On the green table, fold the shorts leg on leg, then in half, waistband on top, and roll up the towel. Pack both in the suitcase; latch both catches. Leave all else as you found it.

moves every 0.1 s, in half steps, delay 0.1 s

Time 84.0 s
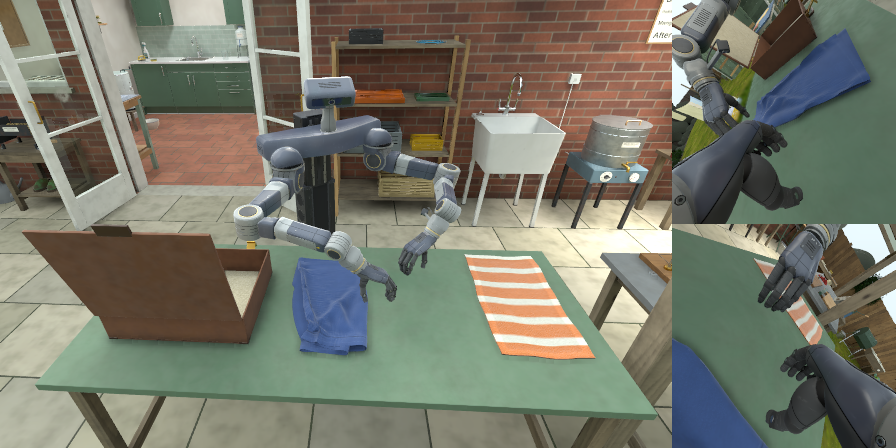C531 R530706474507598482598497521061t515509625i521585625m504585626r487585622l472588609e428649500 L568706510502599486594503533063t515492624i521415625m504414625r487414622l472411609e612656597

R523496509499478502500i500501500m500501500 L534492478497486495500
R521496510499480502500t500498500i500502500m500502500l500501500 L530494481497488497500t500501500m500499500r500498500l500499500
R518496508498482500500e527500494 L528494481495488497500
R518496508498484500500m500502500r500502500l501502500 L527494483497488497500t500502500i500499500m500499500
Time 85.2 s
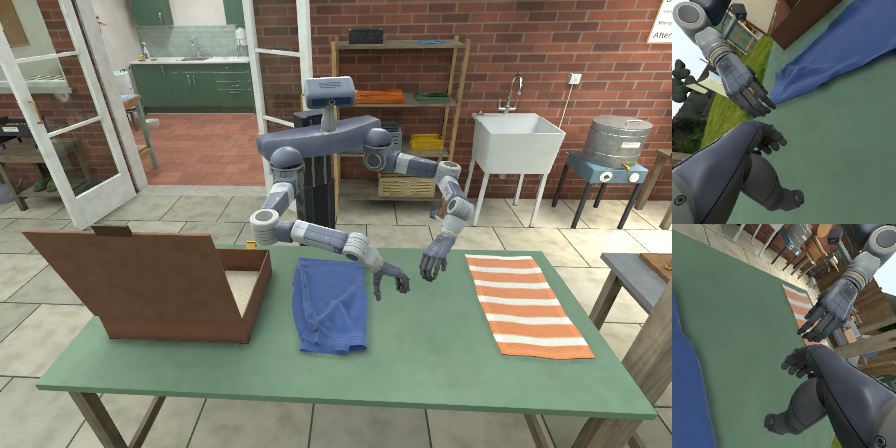C531 R540705477510598481586500551069t514505625i521589625m504589626r487590622l472592608e441651497 L583704500511598482586500551069t515495624i521411625m504411625r488410622l473411609e612653596

L500500502
hold
hold
R498498500
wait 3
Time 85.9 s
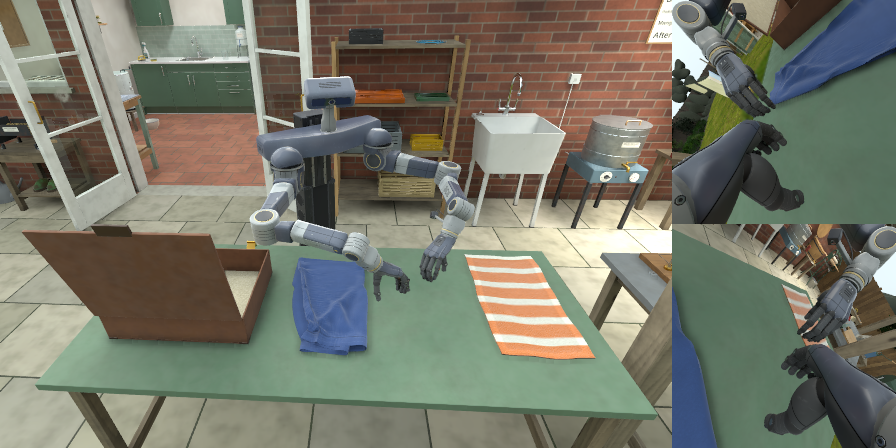C531 R540705477510598481586500551069t514505625i521589625m504589626r487590622l472592608e441651497 L583704500511598482586500551069t515496624i521411625m504411625r488410622l473411609e612653596

B501500497
B502501487
L498498500 B504503474
R498500500 B507505461
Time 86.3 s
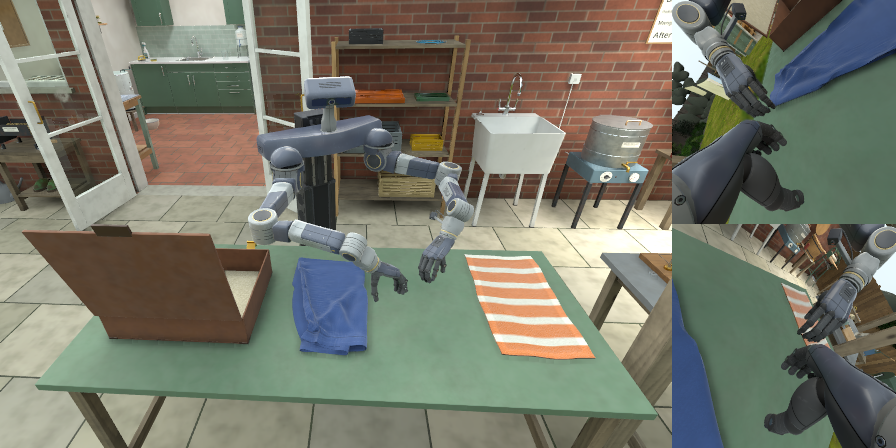C531 R537705475510598481588500548069t514505625i521589625m504589626r487590622l472592608e440651498 L581704498510598481588500548069t515496624i521411625m504411625r488410622l473411609e612653594

B509506450
B511506440
B512507433
B512508429
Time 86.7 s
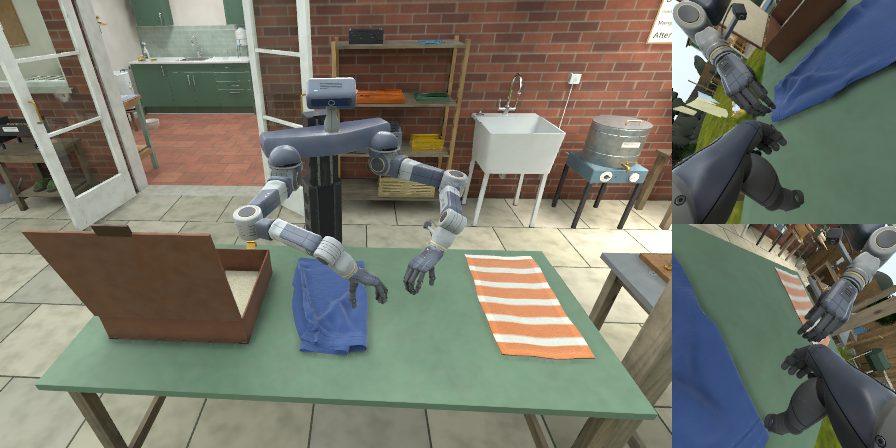C531 R517705466507598480594501533069t514505625i521589625m504589626r487590622l472592608e427651504 L564704481507598480594500533069t515496624i521411625m504411625r488410622l473411609e611653573

B512508428
B513507429
B512507432
B511506438
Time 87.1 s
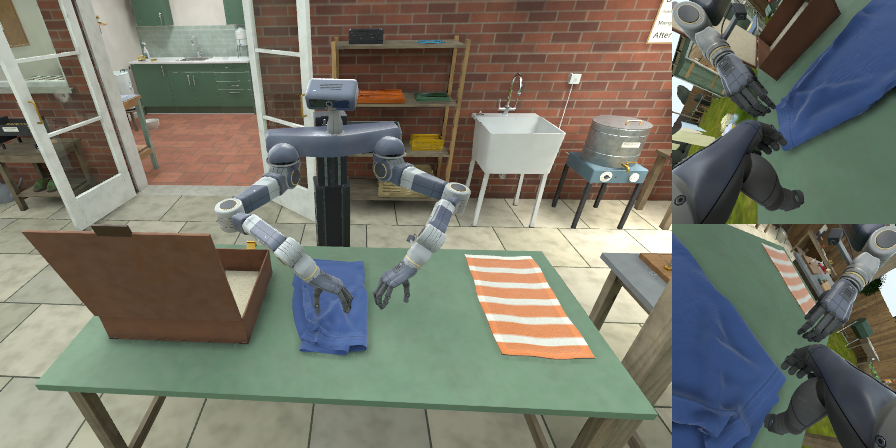C531 R493705460503598479599500514069t514505625i521589625m504589626r487590622l472592608e409651517 L542704466503598479599500514069t515496624i521411625m504411625r488410622l473411609e605653544

B509505447
B507505459
B505504471
B503502484
